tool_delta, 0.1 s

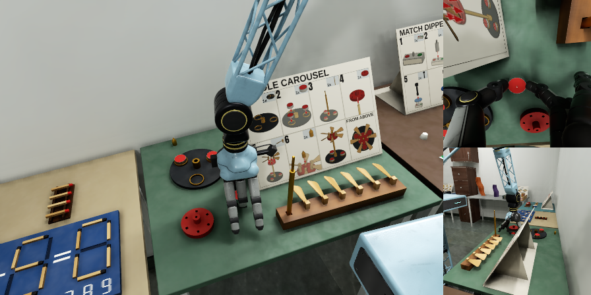R -10 622 537, 0 100 1, 12 1 -99, 32, tips 0 -29 175, 30 114 165, 0 27 177, -30 114 166. Camera 653, -6 64 76, 100 10 0

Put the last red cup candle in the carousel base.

R488491477500500511485t500511497i500492505m500484495r500492505
